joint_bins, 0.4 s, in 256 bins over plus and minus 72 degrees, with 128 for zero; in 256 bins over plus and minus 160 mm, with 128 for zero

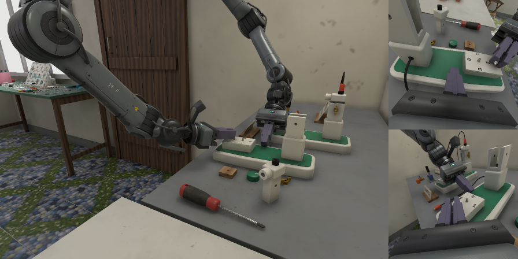R joints 5 27 -85 74 31 24 -152, 281 25 879, 57 80 -17, 81 -58 -1, 8. L joints 35 34 -87 66 -24 26 -161, 382 70 852, 0 -82 -57, -100 1 -1, 0. Torso joints 640. Base. Camera 530 -627 1127, -48 82 -32, 87 50 -2

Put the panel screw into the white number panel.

127 128 128 128 129 129 128 1 128 128 128 128 128 128 128 0 128 128 128 128
